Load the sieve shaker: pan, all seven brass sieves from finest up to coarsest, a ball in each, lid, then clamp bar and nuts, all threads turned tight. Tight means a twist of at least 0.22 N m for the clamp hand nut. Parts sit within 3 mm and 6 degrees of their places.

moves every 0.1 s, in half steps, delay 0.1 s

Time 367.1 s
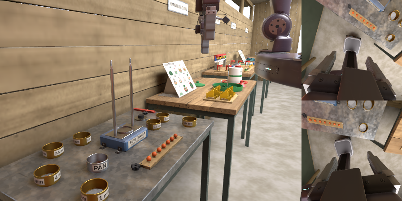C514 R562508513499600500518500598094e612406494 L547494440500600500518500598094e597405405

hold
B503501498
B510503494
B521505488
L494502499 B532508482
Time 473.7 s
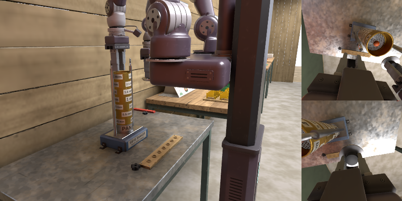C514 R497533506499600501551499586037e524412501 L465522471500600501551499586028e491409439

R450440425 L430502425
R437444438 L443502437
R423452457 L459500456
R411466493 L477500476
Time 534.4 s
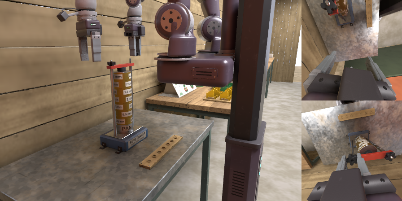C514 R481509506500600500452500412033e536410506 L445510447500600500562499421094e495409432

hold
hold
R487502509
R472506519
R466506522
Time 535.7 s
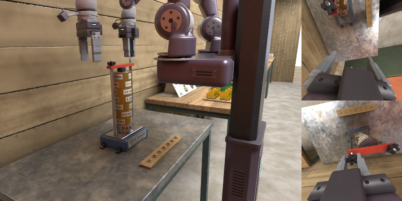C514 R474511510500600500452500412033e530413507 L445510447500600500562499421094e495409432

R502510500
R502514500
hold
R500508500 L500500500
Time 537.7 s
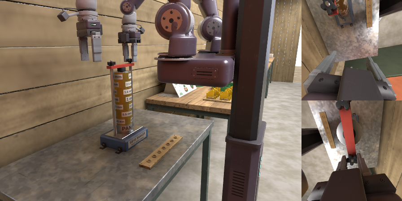C514 R475517510500600500417500555033e527415507 L445510447500600500562499421094e495409432

R498504500500614500500
R500504500500614500500
R500504500502616500500
R500504500502616500500
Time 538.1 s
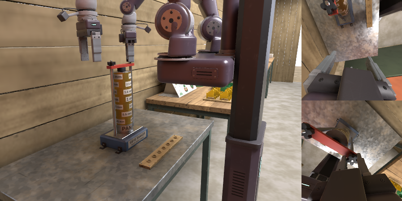C514 R474517510500600500484500599033e527415507 L445510447500600500562499421094e495409432

R500504500502616500500
R500504500502616500500
R502504500502614500500
R502504500502614500500
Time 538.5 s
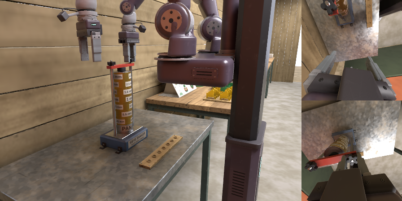C514 R474517510499600500562500579033e527415507 L445510447500600500562499421094e495409432

R502504500502616500500
R502504500502616500500
R502504500502616498500
R502504500500616498500
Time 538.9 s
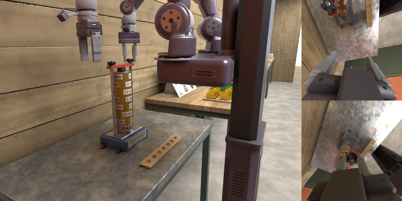C514 R474517510499600500600501508033e527415507 L445510448500600500562499421094e495409432

R502504498502616500500
R502504498502616500500
R502502498500614500500
R502502498500606500500
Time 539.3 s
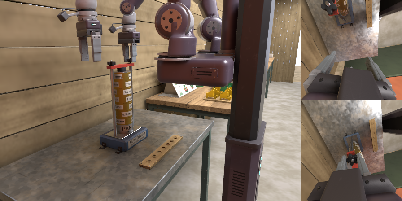C514 R474517510499600500573501432033e527415507 L445510448500600499562499421094e495409432

R502502496500570500500
hold
R502502496500506500500
hold
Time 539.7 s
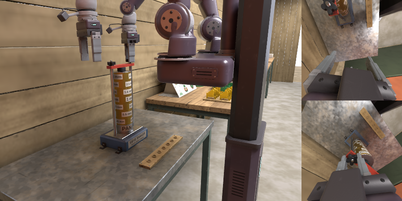C514 R474517510499600500540500408033e528415507 L445510448500600499562499421094e495409432

hold
R502502496500500500513
hold
hold
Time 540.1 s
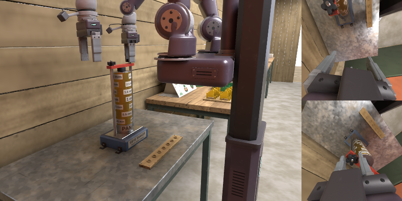C514 R474517510499600500540500408046e528415507 L445510448500600500562499421094e495409432

R502500500
R502500502500492500500
R502500502500454500500
R502500500500412500500
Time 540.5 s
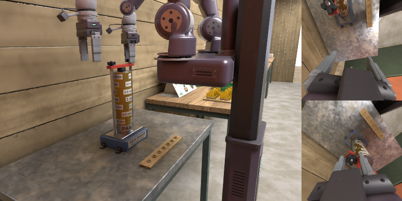C514 R474517510499600500545500411046e527415507 L445510447500600500562499421094e495409432

R502500500500390500500
R502500500498384498500
R502500500498384498500
R500498500500386500500
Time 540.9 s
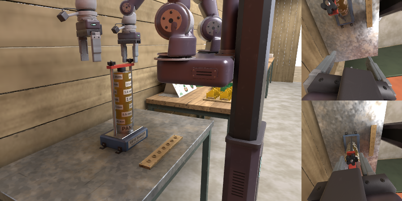C514 R474517510500600500595500469046e527415507 L445510447500600500562499421094e495409432

R500498500500386500500
R502500500498384500500
R502500500498384500500
R500500500500384500500
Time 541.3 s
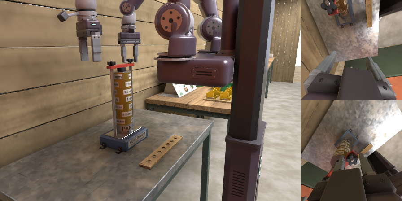C514 R474517510500600500587500549046e527415507 L445510447500600500562499421094e495409432

R502500500500384500500
R502500500498384500500
R502498500498386500500
R500500500500386500500
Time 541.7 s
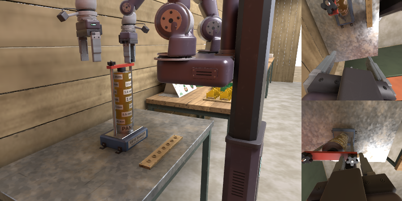C514 R474517510500600500521500598046e527415507 L445510447500600500562499421094e495409432

R500500500500384500500
R502500500500384500500
R502498500500386500500
R502500500500386500500
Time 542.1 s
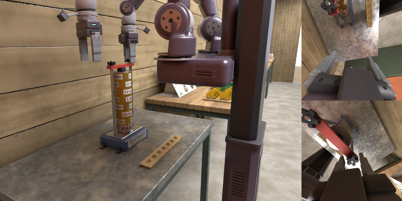C514 R474517510500600500442500581046e527416507 L445510447500600500562499421094e495409432

R500500500500384500500
R500500500498384500500
R502498500498384500500
R502498500500384500500
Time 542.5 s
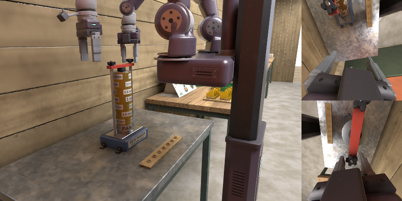C514 R474517510500600500401500511046e527416507 L445510447500600500562499421094e495409432

R502500500500384500500
R500500500500394500500
R500500502498432500500
R502500500500474500500
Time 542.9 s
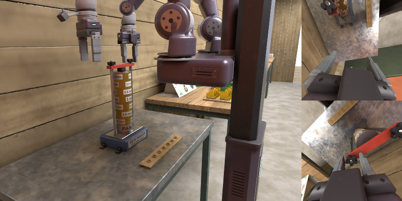C514 R474517510500600500422500438046e527416507 L445510447500600500562499421094e495409432

R502500500500496500500
R502498500500500502476
hold
hold
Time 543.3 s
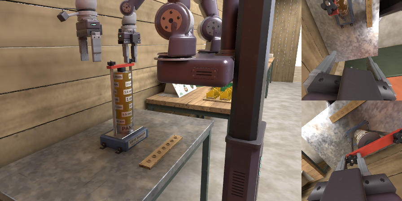C514 R475517510500600500425500434033e527416507 L445510448500600500562499421094e495409432

hold
R498498498500508500500
R498498498500546500500
R498498498500590502500
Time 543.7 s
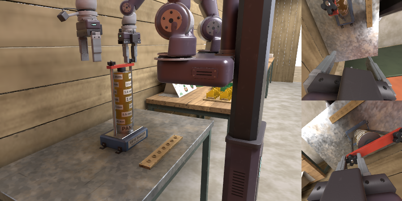C514 R475517510500600500422500438033e527416507 L445510448500600500562499421094e495409432

R498498498500612502500
R498498498500616500500
R498498500502618500500
R498498500502618500500
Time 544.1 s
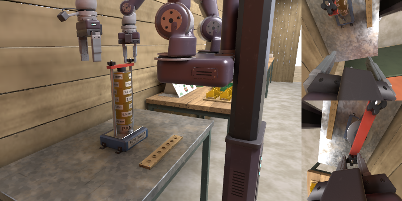C514 R475517510500600500401500511033e527416507 L445510447500600500562499421094e495409432

R498498500502618500500
R498498500502616500500
R500498500502616500500
R500498500502618500500e496494500 Le500502500
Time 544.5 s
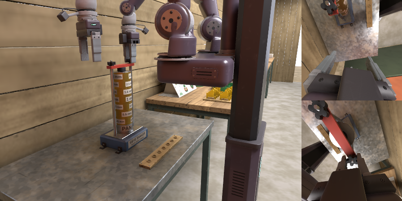C514 R474517510500600500442500581033e527416507 L445510447500600500562499421094e495409432

R500498500502618500500
R500498500502616500500
R502498500502616500500
R502498500502616500500
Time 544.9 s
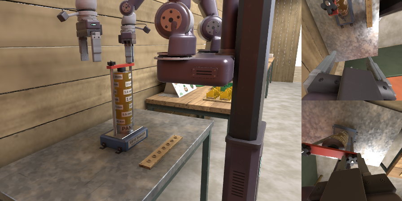C514 R474517510500600499522501597033e527415507 L445510448500600500562499421094e495409432

R502498500502616500500
R502498500504616500500
R502498500504616498500
R504498498502614498500
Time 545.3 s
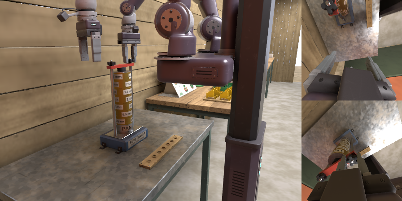C514 R474517510499600500588501548033e527415508 L445510448500600500562499421094e495409432

R504498498502614498500
R504498498502616498500
R502498498502616498500
R502496496502616498500
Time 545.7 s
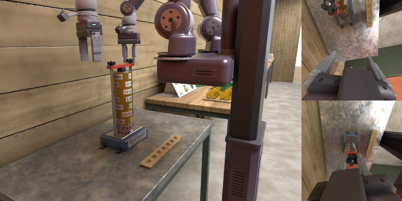C514 R474517510499600500595501468033e527415508 L445510448500600499562499421094e495409432

R502496496500616498500
R502496496500608500500
R502496496500570500500
hold
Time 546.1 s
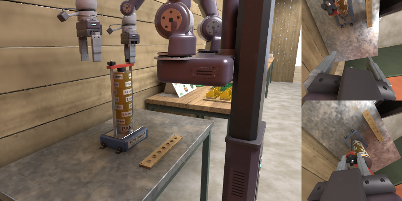C514 R474518510499600500544501410033e527415507 L445510448500600499562499421094e496409432

hold
hold
R500496496500500500513
hold
hold
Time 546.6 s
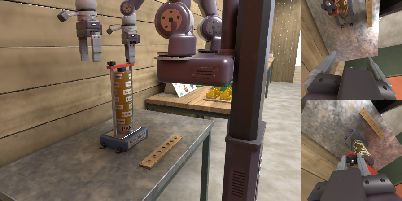C514 R474517510499600500539501408041e527415507 L445510448500600499562499421094e496409432

hold
R502500500500474498500
R502500500498430498500
R502500500498398500500
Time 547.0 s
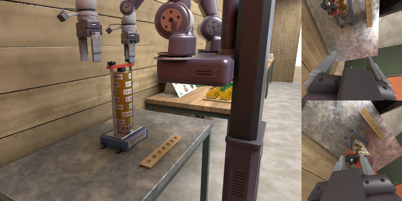C514 R474517510500600500545500411046e527415507 L445510447500600500562499421094e495409432

R502500500498386500500
R502500500500384500500
R502500500500384500500
R502500500498384500500
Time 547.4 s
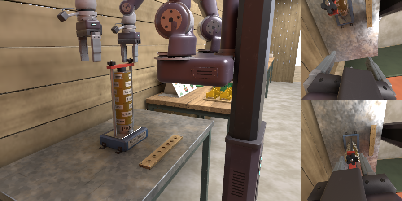C514 R474517510500600500595500469046e527415507 L445510447500600500562499421094e495409432

R502498500498386500500
R500498500498386500500
R500500500500384500500
R502500502500384500500
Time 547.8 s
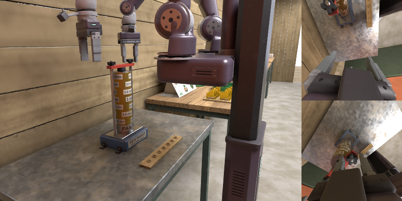C514 R474517510500600500587500549046e527415507 L445510447500600500562499421094e495409432

R502500500500384500500
R502500500500384500500
R502500500500384500500
R500498500498386500500
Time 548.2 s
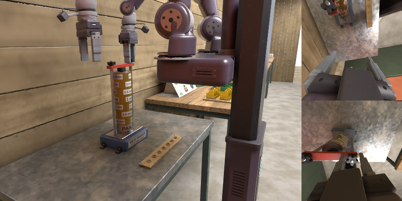C514 R474517510500600500521500598046e527415507 L445510447500600500562499421094e495409432

R500498500498386498500
R502500500500384500500
R502500500500384500500
R502498500500384500500
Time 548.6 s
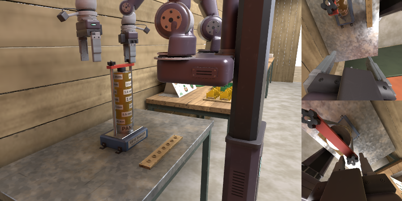C514 R474517510500600500442500581046e527415507 L445510447500600500562499421094e496409432

R500498500500384500500
R500500500498384500500
R502500500498384500500
R502500502498384500500
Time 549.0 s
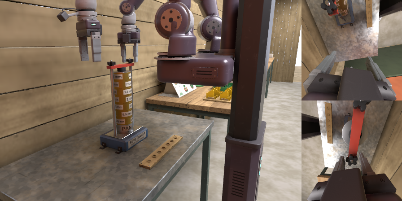C514 R474517510500600500401500511046e527415507 L445510447500600500562499421094e496409432

R502500500500384500500
R500500500500410500500
R500498500500456502500
R502498500500488502500
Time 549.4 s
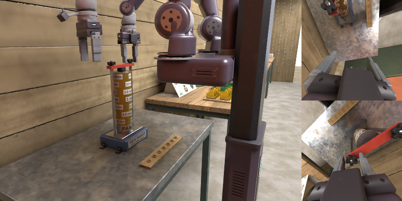C514 R474517510500600500421500438046e527416507 L445510447500600500562499421094e496409432

hold
R502500500500500500476
hold
hold
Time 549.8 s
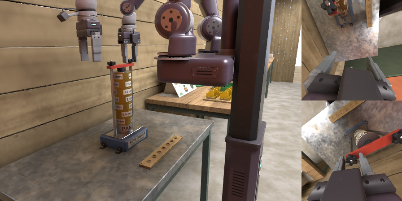C514 R475517510500600501425500434034e527415507 L445510447500600500562499421094e495409432

hold
R498500498500526500500
R498500498500570500500
R498500498500604502500
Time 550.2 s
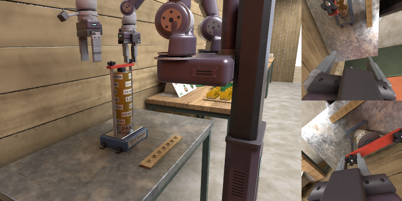C514 R475517510500600501421500439033e527415507 L445510448500600500562499421094e495409432

R498500500500614502500
R498500500500616500500
R498500500500618500500
R498500500502618500500
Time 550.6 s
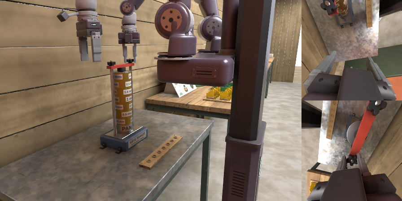C514 R475517510500600500401500511033e527415507 L445510447500600500562499421094e496409432

R498500500502618500500
R500500502502616500500
R500500502502616500500
R500500502502616500500
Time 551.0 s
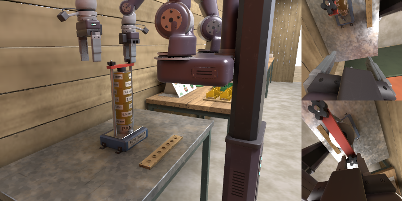C514 R474517510500600500442500582033e527416507 L445510447500600500562499421094e496409432

R502498502502616500500
R502498502502616500500
R502498500502616500500
R504498500502616500500
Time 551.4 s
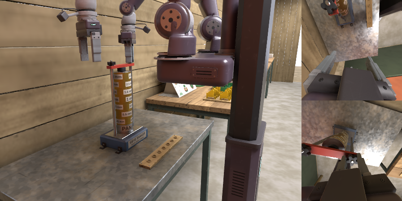C514 R474517510500600499522501597033e527416508 L445510447500600500562499421094e496409432

R504498500502616500500
R504498500502616500500
R504498498502616498500
R504498498502616498500
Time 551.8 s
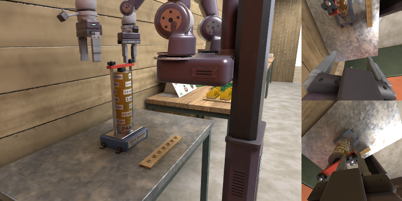C514 R474517510499600499588501548033e527415508 L445510448500600500562499421094e495409432

R504498498502616498500
R504498496502614498500
R502498496502614498500
R502498496500616498500
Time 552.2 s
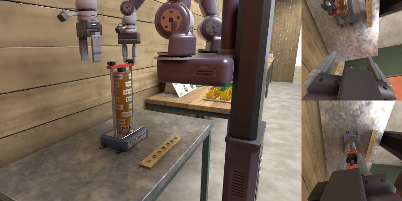C514 R474517510499600500595501468033e528415508 L445510448500600499562499421094e495409432

R502498496500616498500
R502498496500592498500
R500498496500546498500
hold
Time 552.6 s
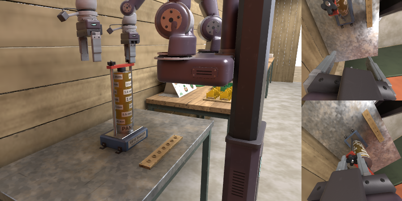C514 R475517510499600500545501411033e528415507 L445510448500600499562499421094e496409432

hold
R500498496498500500513
hold
hold
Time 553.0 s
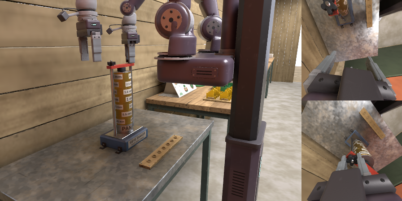C514 R475517510500600500539501408035e527416507 L445510448500600499562499421094e496409432

hold
R502498500500492500500
R502498500500454500500
R502500500500410500500
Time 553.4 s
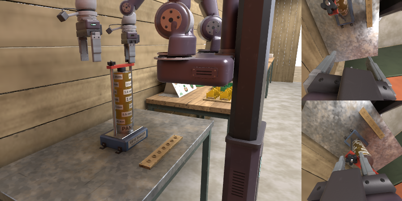C514 R474517510500600500541500409046e527416507 L445510447500600500562499421094e495409432

R500500500500388500500
R500500500498384500500
R502500500498386500500
R502500500500386500500
